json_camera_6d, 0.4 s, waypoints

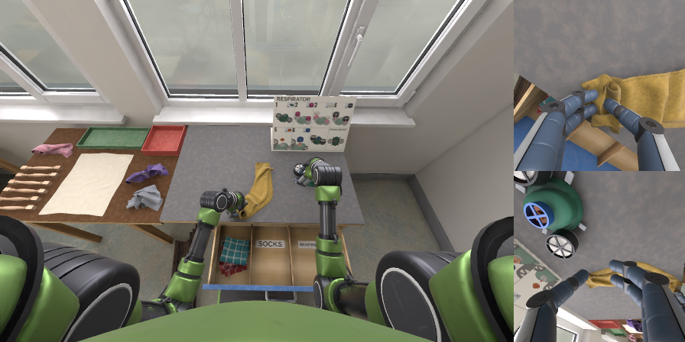R 195 23 828, -27 29 92, -37 85 -38, 29, tips 0 -24 145, 12 22 147, -12 23 147. L -89 189 856, 2 52 85, 82 -50 29, 7, tips 0 14 145, 12 -10 147, -12 -10 147. Base. Head 0 57. Camera 1601, 0 -54 -84
{"right": {"position": [0.195, 0.023, 0.828], "rotation": [0.888, 0.443, 0.119, -0.373, 0.848, -0.375], "gripper": 0.029, "thumb": [0.000, -0.024, 0.145], "index": [0.012, 0.022, 0.147], "middle": [-0.012, 0.023, 0.147]}, "left": {"position": [-0.089, 0.189, 0.856], "rotation": [-0.579, -0.689, 0.437, 0.815, -0.500, 0.292], "gripper": 0.007, "thumb": [0.000, 0.014, 0.145], "index": [0.012, -0.010, 0.147], "middle": [-0.012, -0.010, 0.147]}, "base": [0.000, 0.000, 0.000], "head": [0.002, 0.999]}

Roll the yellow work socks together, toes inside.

{"right": {"position": [0.195, 0.023, 0.828], "rotation": [0.889, 0.443, 0.119, -0.373, 0.848, -0.376], "gripper": 0.030, "thumb": [0.000, -0.024, 0.145], "index": [0.012, 0.022, 0.147], "middle": [-0.012, 0.023, 0.147]}, "left": {"position": [-0.086, 0.189, 0.860], "rotation": [-0.579, -0.687, 0.439, 0.815, -0.496, 0.299], "gripper": 0.000, "thumb": [0.000, 0.007, 0.145], "index": [0.012, -0.002, 0.146], "middle": [-0.012, -0.002, 0.147]}, "base": [0.000, 0.000, 0.000], "head": [0.002, 0.999]}
